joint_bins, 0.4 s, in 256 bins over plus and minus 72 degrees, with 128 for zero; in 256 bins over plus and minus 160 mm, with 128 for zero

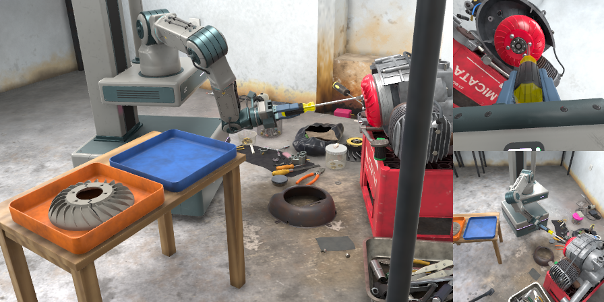R joints 48 86 24 121 -53 -97 -87, 556 -58 391, 98 14 17, -5 -63 77, 31. Torso joints 111. Base. Camera 745 -1589 952, -25 87 -42, 97 25 -6

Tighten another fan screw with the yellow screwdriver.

128 127 128 128 128 128 129 49 128 128 128 128
